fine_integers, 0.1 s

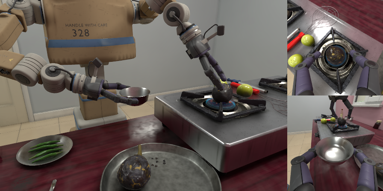R 511 14 133, 33 91 -26, 94 -34 0, 79, tips 0 -50 146, 0 46 147. L 635 246 181, 47 39 -79, 64 -77 0, 79, tips 0 49 147, 0 -47 147. Camera 1053 -197 344, -85 39 -34, 42 91 -1
51148,1421,13307,-16835,-11783,-12881,7913,0,-4956,14606,0,4617,14663,63512,24624,18133,-26132,-9438,-9000,7938,0,4866,14662,0,-4732,14673

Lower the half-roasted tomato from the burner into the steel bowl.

51159,1432,13308,-16836,-11784,-12878,6415,0,-3051,14450,0,1799,14267,63503,24633,16701,-26128,-9436,-9006,6863,0,4566,14662,0,-4332,14673
